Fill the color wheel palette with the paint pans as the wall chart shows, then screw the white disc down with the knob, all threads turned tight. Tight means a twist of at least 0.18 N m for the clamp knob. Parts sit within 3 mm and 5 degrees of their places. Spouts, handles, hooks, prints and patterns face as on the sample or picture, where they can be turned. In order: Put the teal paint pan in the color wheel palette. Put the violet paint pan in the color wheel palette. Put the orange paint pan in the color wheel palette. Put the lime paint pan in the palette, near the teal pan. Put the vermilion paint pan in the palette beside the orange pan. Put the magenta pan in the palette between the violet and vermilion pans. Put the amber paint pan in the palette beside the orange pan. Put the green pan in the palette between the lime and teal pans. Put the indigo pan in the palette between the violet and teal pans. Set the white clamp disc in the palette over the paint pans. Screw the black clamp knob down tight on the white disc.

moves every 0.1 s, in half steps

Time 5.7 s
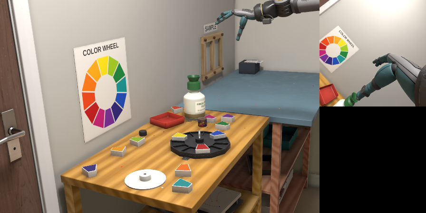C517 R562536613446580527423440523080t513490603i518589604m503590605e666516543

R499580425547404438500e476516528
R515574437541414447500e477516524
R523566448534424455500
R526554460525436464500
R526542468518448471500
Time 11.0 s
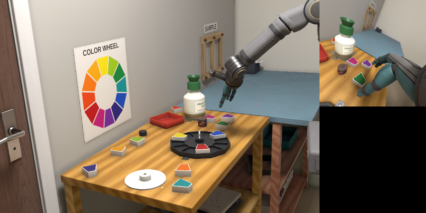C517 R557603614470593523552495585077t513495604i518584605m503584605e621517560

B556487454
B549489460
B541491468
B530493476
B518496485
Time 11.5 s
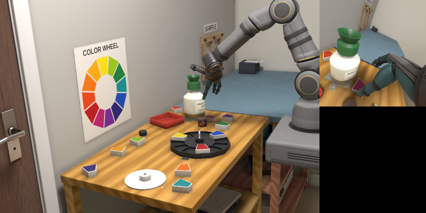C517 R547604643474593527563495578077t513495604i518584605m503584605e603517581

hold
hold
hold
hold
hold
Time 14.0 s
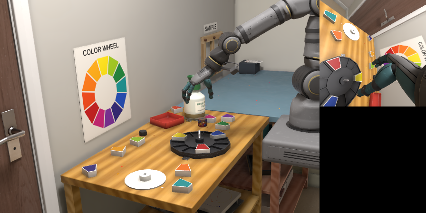C517 R528587568497597526405505471077t513495604i518584605m503584605e626511566

R468512377489380483500
R466514378488380486500
R466518378486380490500
R466522380485380492500
R468528379483380496500
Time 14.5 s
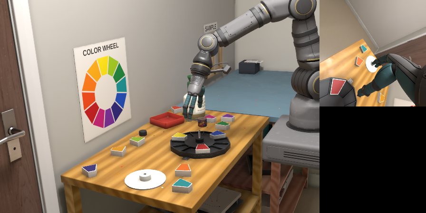C517 R521591544491598516457510410077t513495604i518584605m503584605e607513563

R468532381482380499500
R470538381480380501500
R471544385481380505500
R471556385483380509500
R471568387484384513500
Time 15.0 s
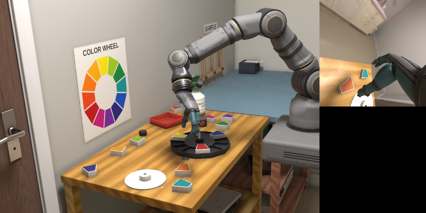C517 R515598519486599494537500407077t513495604i518584605m503584605e582527557

R472582397486396514500
R477590412488412514500
R485588438492436511500
R490580461495458509500
R495558481
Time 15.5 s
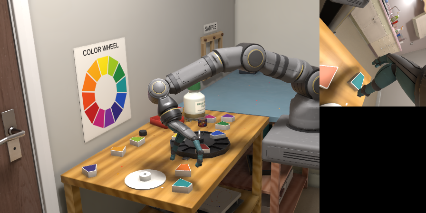C517 R510615502486597479582499443077t513495604i518584605m503584605e566551549

R497538492
R500518498
R500508500
R500502500500500500500
hold
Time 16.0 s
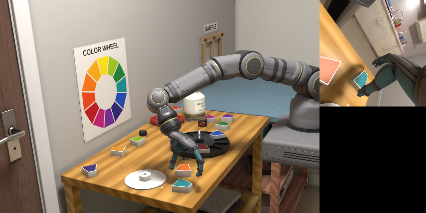C517 R510620501486597478584500446077t513495604i518584605m503584605e565555548

R500498502
hold
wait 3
R503498504
hold
hold
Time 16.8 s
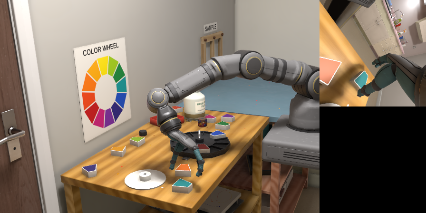C517 R510620501486597478584500446077t513495604i518584605m503584605e565555548

R500498502
hold
R500498502
hold
Rt500503500i500497500m500497500
R498502500t500505500i500495500m500495500
R495508497500498500500t500505500m500495500
R493518495t500505500i500496500m500495500
R493526493t500505500i500495500m500495500
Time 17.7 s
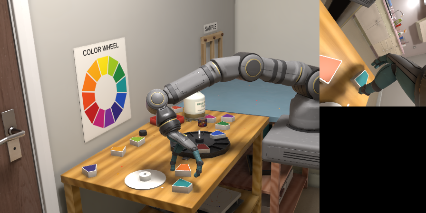C517 R510621500486597478585500447066t513500604i518579605m504579605e564557547

R493534493t500506500i500497500m500498500
R493540493t501520499i500488500m500493499
R495538495t500506500i500497500m500498500
R497530496t500496500i500501500
R500520498t499490500
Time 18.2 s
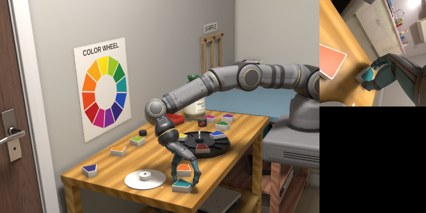C517 R508628499486597478585500447049t513511605i518572606m504574605e563565546

R500512498t499492500m500501500
Rt500497500
hold
hold
hold
Rt500505500i500495500m500494500
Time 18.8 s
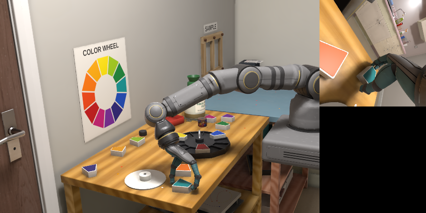C517 R508630498486597478585500447058t513503605i518574606m504575605e562566546

Rt500511500i500490500m500490500
Rt500505500i500498500m500499500
Rt500501500i500500499m500499500
Rt500502500i500498500m500499500
R500498502t500510499i500491499m500494499
Rt501518498i500487499m500493499
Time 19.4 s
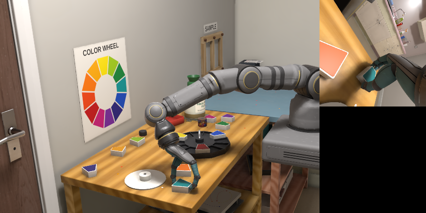C517 R508630498486597478585500447045t513510605i518568605m504568605e562566546

Rt501519497i500488498m500493499
R501486504t501520496i499487498m500492499
R503466508500502500500
R507442521500510500500e516428510
R517418544498520502500i500487498e532378524
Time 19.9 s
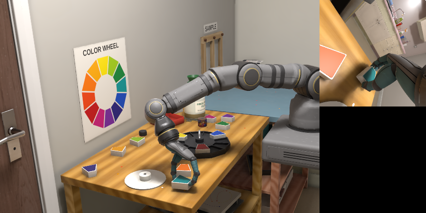C517 R508626499486597478584500446042t513512604i517567605m503567605e563562546

R527408575497534507500
R538408608496550511500
R550420634496560515500
R559436649496568517500
R562452657496572517500
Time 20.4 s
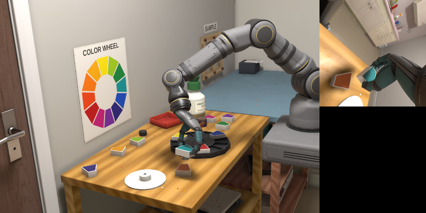C517 R514609519472594482562504422042t513512604i518567605m503567605e579530558

R562466659498574514500
R562478661501574508500
R560486661504576501500
R558496659507576495500
R556504659508576489500
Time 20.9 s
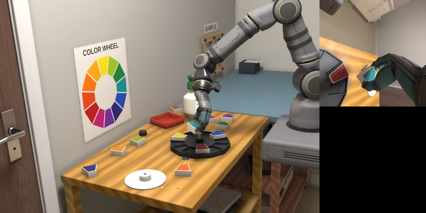C517 R526604551461592501514507401042t513512604i518567605m503567605e602515567

R554514660508576483500
R552524658507576481500
R547536649507572481500
R542548633506566483500
R534556608504552487500
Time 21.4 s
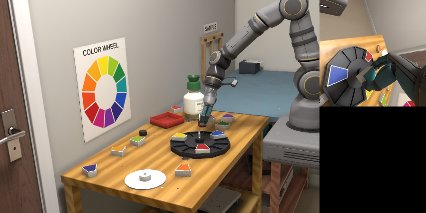C517 R536610582478595521466513407042t513512604i518567605m503567605e608513571

R526562579503538493500
R516556550504524497500e467512509
R508542527
R504526512
R501512506500502500500
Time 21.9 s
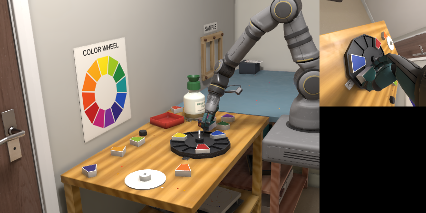C517 R540620593485595526450516415042t513512604i518567605m503567605e603515573

hold
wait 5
R500500500
hold
hold
R502508500498498500500
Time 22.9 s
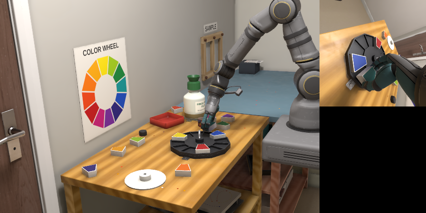C517 R540621593485595526450516415042t513512604i518567605m503567605e602515573

R502516502496496503500
R502522502
R502524502496498501500
R502520502
R500514500
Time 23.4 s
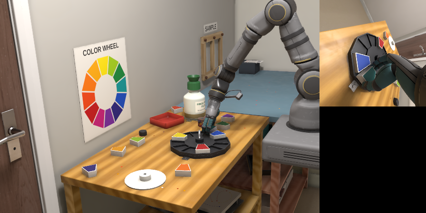C517 R540625593484596524451513414042t513512604i518567605m503567605e599517575

R497506496
R495504493
R495502493498500502500
R495502493494500503500
R498504498489500506500
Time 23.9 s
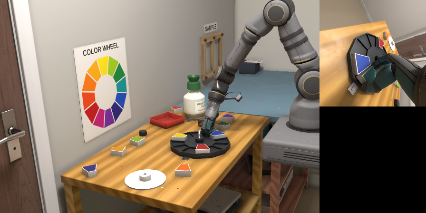C517 R539626592483596522451512414043t513511604i518566605m503567605e598517575

R500506502483500509500
R503508504481500511500
R503508506481500511500
R503506506487500508500
R503504504493500505500
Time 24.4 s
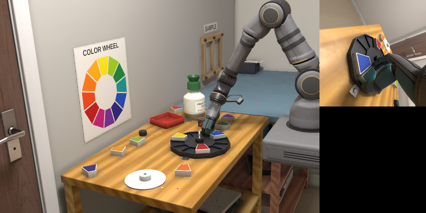C517 R540627592477597511451499413043t513511604i518566605m503566605e595519579

hold
hold
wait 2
R500500502t501511499i500494499m500497499
Rt501500500i500499500m500499500
R500498500t500499500i500501500m500501500
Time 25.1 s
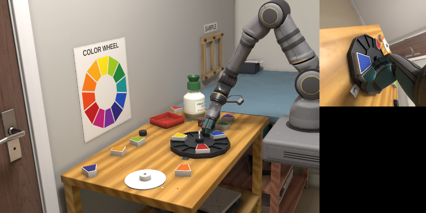C517 R540627592476597511451498413045t513509604i517566605m503567605e595519579

R500494500t500499500i500502500m500502500
R500484500t500499500i500503500m500503500
R501474504500502500500t500498500i500503500m500503500
R500466514496510503500t500493500i500508500m500508500
R499464531495520505500t500488500i500513500m500513500
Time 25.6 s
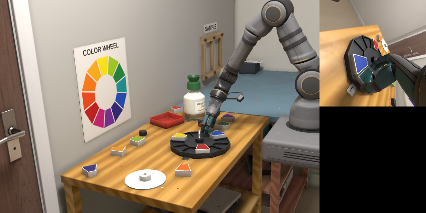C517 R540623593476597511449497414056t513504604i518573605m503573605e598518578

R498464557492540513500t500488500i500513500m500513500
R502468581489560522500
R509474602488578528500
R519482614486590530500
R530486619482598527500m500501500
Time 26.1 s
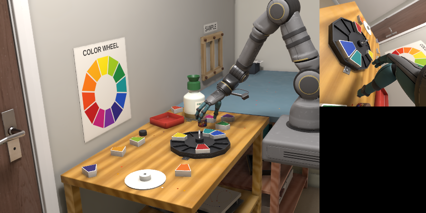C517 R541618610467593516418480446077t513494604i518584605m503584605e603516580

R540492615479602519500
R551496610473602508500
R560500604469602497500
R567504595463598485500
R572506586461596480500
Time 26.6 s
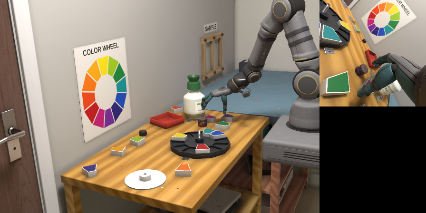C517 R552617631479596516404476516077t513494604i518584605m503584605e607515581

R574510574462588475500
R572514564466580475500
R564518551474566478500
R555522540481552483500
R536522527490536487500
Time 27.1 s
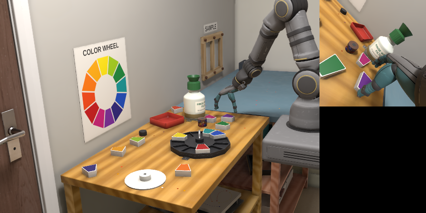C517 R566621642498600502422497562077t513494604i518584605m503584605e609515581

R522518515495520493500
R509512507497510496500
hold
hold
hold
hold
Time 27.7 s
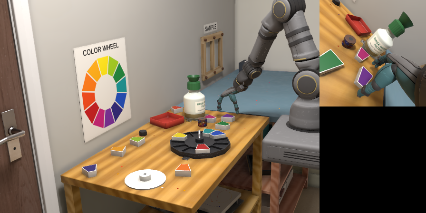C517 R568623643500600500426500567077t513494604i518584605m503584605e608515582

R500514500t500506500i500494500m500495500
R500528502t500512500i500488500m500489500
R500542502t500512500i500488500m500488500
R500544502t500511500i500489500m500488500
R500534502t500503500i500498500m500495500
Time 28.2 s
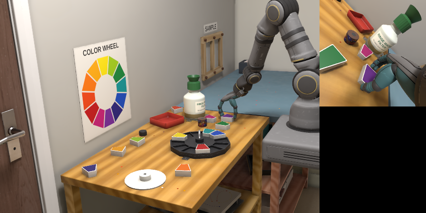C517 R568629643500600500426500567050t513508605i518570605m503571605e603517585

R500522502t500506500i500496500
Rt500502500m500498500
R500502500t500504500i500495500m500495500
Rt500502500i500498500m500499500
R500496500t500510499i500494499m500498499
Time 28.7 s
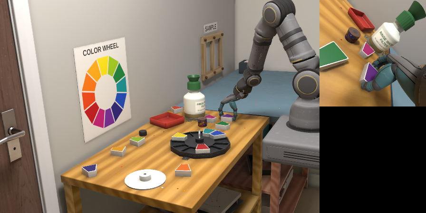C517 R568631643500600500426500567046t513510605i518567605m503568606e601519586

Rt501517498i500490499m500496499
Rt501520497i500489499m500494499
Rt501520496i500487498m500492499
R500496500i500486497
R497480494500492502500
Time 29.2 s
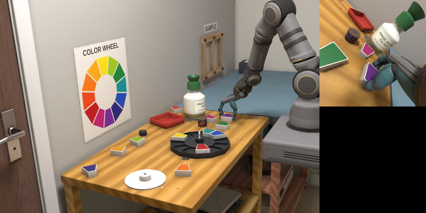C517 R568630643500600500426500567043t513512604i518566605m503567605e601518586

R496462486502482502500i499486498
R491448469509460505500
R488444449515440508500
R486448431522420511500
R484456421526406512500
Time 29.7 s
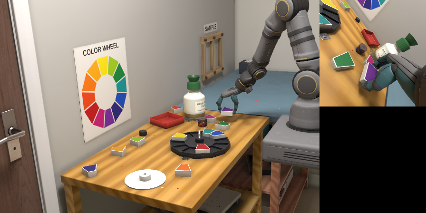C517 R565621635494600508408492537043t513511604i517566605m503567605e610514581

R483464416530398512500
R481472412532396511500
R480478410534394509500
R480482410533392505500
R478484410531392501500
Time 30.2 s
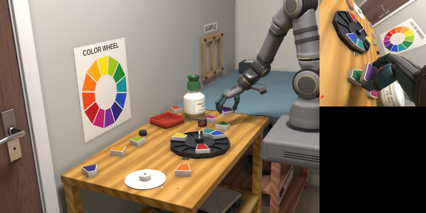C517 R561615618478595521407486465043t513511604i517566605m503567605e616512576

R479486412528392498500
R477490412523392492500
R477492412520392487500
R477494414515392482500
R477496414511392478500
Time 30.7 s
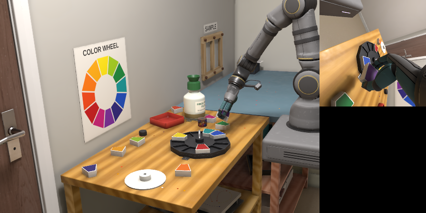C517 R556613600470594515456501410043t513511604i517566605m503567605e614512575

R475500417506392473500
R476500419503394469500
R474502419501394465500
R474504421499396464500
R474508421495396464500e400542493
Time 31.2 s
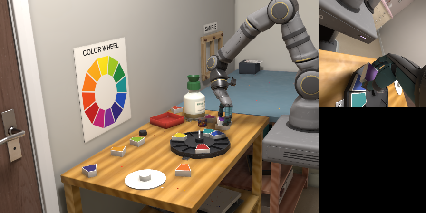C517 R552614583487599500529504404042t513512604i517566605m503567605e601516576

R474512421493398465500
R475516425491404467500
R478520433490412471500
R482524444491426479500
R487526455492442485500
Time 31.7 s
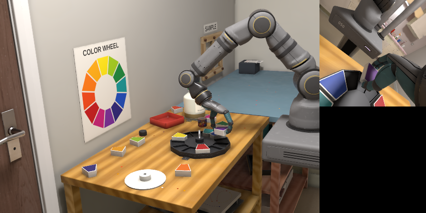C517 R548618569510599493578488439042t513512604i517566605m503567605e583526573

R491524469495462493500
R495518482497478496500
hold
hold
hold
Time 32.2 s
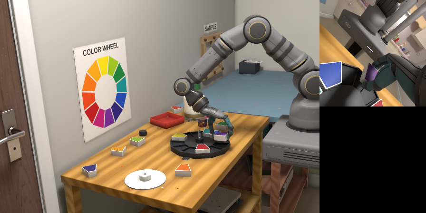C517 R547621565513599493585485450042t513512604i517566605m503567605e578530571

R500500502
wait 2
Rt502520497i500487498
R500500502
R498510502504500497500
R498520502510502497500
R498526502
R498526502
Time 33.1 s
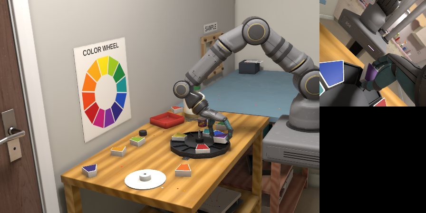C517 R547623566515599496585485449043t513511605i518566605m503567605e576532571

R498520502
R498514502
R497506505
R493502507
R491502507502500502500
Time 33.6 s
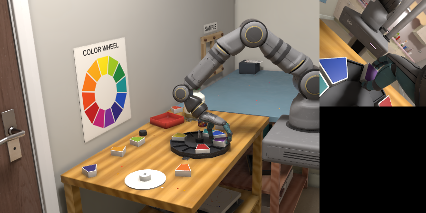C517 R546626566515599497585486449043t513511605i518566605m503567605e575534571

R493502507505500505500
R497504505508500511500
R500506502509500517500
R504508501511500519500
R504508501511500519500
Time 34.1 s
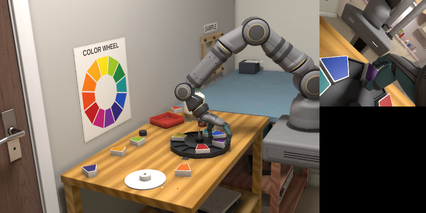C517 R546627566508600501585494448043t513513605i518567605m503568606e577531570

R504508501508500513500
hold
hold
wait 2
R498504502t502515497i500489498m501494499
Rt501505500i500496500m500498500
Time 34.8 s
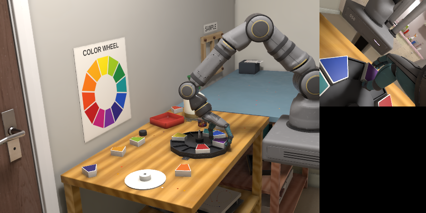C517 R546627566502600504586500448043t513512605i518567605m503568605e579529569

R498502502t500499500i500501500m500501500
R501498504t500499500i500501500
R500488502t500498500i500502500m500502500
R498476500500502502500t500498500i500502500m500503500
R493464491501508504500t500494500i500505500m500506500
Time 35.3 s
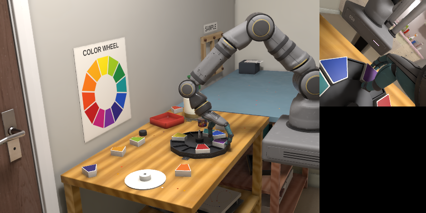C517 R545625566502600505585501448049t513509605i518571605m503571605e580528569

R483458478499518508500t500489500i500510500m500511501
R463458453495538519500t500486500i500513500m500514501e528476488
R443462430490558528500m500509500
R423470406485578533500
R410478388478590530500
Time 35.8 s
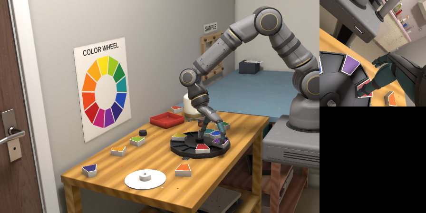C517 R536618554488599502563509423077t513494605i518584605m503584605e585524567

R401488379476600516500
R395496376478602499500
R398506384485596484500
R407514393490588473500
R424524412496572474500
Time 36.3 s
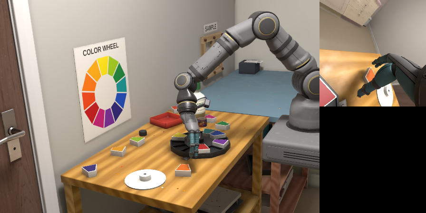C517 R516619531493600499503500400077t513494605i518584605m503584605e581527564

R443528432497556480500
R463528457500536488500
R480522477499520494500
hold
R498506498
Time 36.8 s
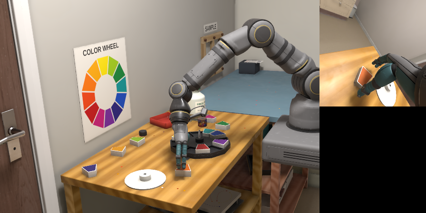C517 R510623524500600500483500402077t513494605i518584605m503584605e576532560

hold
hold
hold
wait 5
R503512504t500505500i500495500m500494500e497504492
R503526504t500510500i500489500m500489500
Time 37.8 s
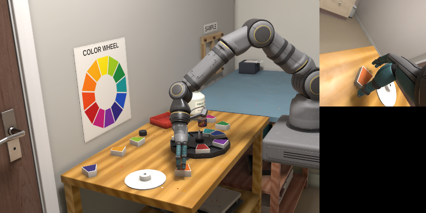C517 R510624524500600500482500402075t513495605i518583606m503583605e576533559

R503538504t500510500i500489500m500488500
R500540502t500509499i500490499m500488500
R500530502t500509500i500490500m500489500
R500520502t500509500i500495500m500495500
R500506502t500504500i500495500m500496500
